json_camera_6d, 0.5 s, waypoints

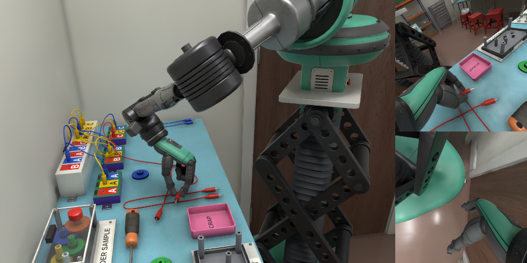R 481 298 1392, 66 75 8, -62 48 63, 96, tips 15 -12 123, 21 106 124, 4 106 125, -13 107 122, -28 104 102. L -46 150 822, -1 99 17, -99 -3 12, 1, tips 16 -34 124, 16 -57 126, 6 -44 67, -10 -42 59, -22 -40 54. Base. Camera 1319, -3 -91 -42
{"right": {"position": [0.481, 0.298, 1.392], "rotation": [-0.434, 0.461, -0.774, -0.616, 0.475, 0.628], "gripper": 0.096, "thumb": [0.015, -0.012, 0.123], "index": [0.021, 0.106, 0.124], "middle": [0.004, 0.106, 0.125], "ring": [-0.013, 0.107, 0.122], "little": [-0.028, 0.104, 0.102]}, "left": {"position": [-0.046, 0.150, 0.822], "rotation": [-0.125, 0.166, -0.978, -0.992, -0.029, 0.122], "gripper": 0.001, "thumb": [0.016, -0.034, 0.124], "index": [0.016, -0.057, 0.126], "middle": [0.006, -0.044, 0.067], "ring": [-0.010, -0.042, 0.059], "little": [-0.022, -0.040, 0.054]}, "base": [0.000, 0.000, 0.000]}

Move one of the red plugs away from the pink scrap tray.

{"right": {"position": [0.481, 0.298, 1.392], "rotation": [-0.434, 0.461, -0.774, -0.616, 0.475, 0.629], "gripper": 0.096, "thumb": [0.015, -0.012, 0.123], "index": [0.021, 0.106, 0.124], "middle": [0.004, 0.106, 0.125], "ring": [-0.013, 0.107, 0.122], "little": [-0.028, 0.104, 0.102]}, "left": {"position": [0.008, 0.115, 0.890], "rotation": [0.221, 0.151, -0.963, -0.971, 0.126, -0.203], "gripper": 0.000, "thumb": [0.016, -0.039, 0.123], "index": [0.017, -0.051, 0.124], "middle": [0.006, -0.044, 0.067], "ring": [-0.010, -0.042, 0.060], "little": [-0.021, -0.040, 0.054]}, "base": [0.000, 0.000, 0.000]}
